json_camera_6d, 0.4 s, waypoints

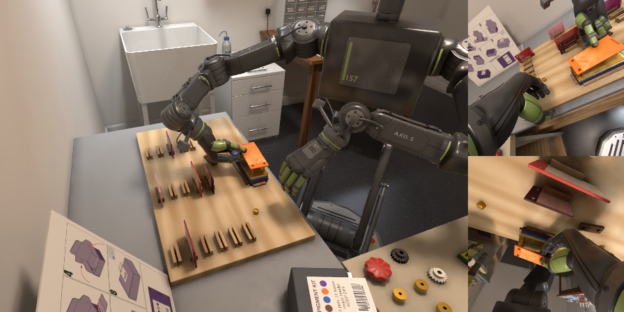R 24 -11 908, 99 6 14, -14 72 68, 0, tips 15 40 124, 23 53 125, 5 54 125, -10 43 56, -22 42 51. L 160 67 809, -6 72 69, 91 -24 33, 35, tips 15 -22 125, 21 -71 125, 4 -72 126, -12 -73 122, -27 -75 109. Base. Camera 618, 0 -81 -59
{"right": {"position": [0.024, -0.011, 0.908], "rotation": [0.058, 0.688, -0.724, -0.138, 0.723, 0.677], "gripper": 0.000, "thumb": [0.015, 0.040, 0.124], "index": [0.023, 0.053, 0.125], "middle": [0.005, 0.054, 0.125], "ring": [-0.010, 0.043, 0.056], "little": [-0.022, 0.042, 0.051]}, "left": {"position": [0.160, 0.067, 0.809], "rotation": [-0.401, -0.650, 0.645, 0.914, -0.240, 0.327], "gripper": 0.035, "thumb": [0.015, -0.022, 0.125], "index": [0.021, -0.071, 0.125], "middle": [0.004, -0.072, 0.126], "ring": [-0.012, -0.073, 0.122], "little": [-0.027, -0.075, 0.109]}, "base": [0.000, 0.000, 0.000]}

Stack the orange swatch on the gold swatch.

{"right": {"position": [0.024, -0.008, 0.909], "rotation": [0.036, 0.748, -0.662, -0.179, 0.657, 0.732], "gripper": 0.000, "thumb": [0.016, 0.054, 0.119], "index": [0.022, 0.046, 0.122], "middle": [0.005, 0.047, 0.122], "ring": [-0.010, 0.043, 0.056], "little": [-0.022, 0.042, 0.051]}, "left": {"position": [0.160, 0.067, 0.809], "rotation": [-0.401, -0.650, 0.645, 0.914, -0.239, 0.327], "gripper": 0.035, "thumb": [0.015, -0.021, 0.125], "index": [0.021, -0.072, 0.126], "middle": [0.004, -0.072, 0.126], "ring": [-0.012, -0.073, 0.122], "little": [-0.027, -0.075, 0.109]}, "base": [0.000, 0.000, 0.000]}
